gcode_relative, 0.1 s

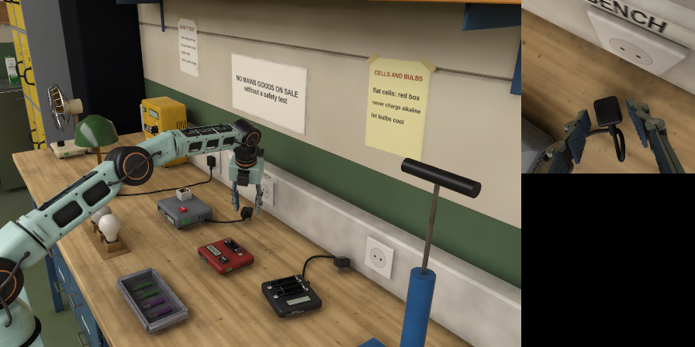R 752 188 56, 17 26 -95, 69 -72 -7, 55. Camera 51 -917 697, 52 77 -37, 83 -56 0

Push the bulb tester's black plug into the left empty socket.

G91 G1 X1.0 Y0.8 Z-1.7
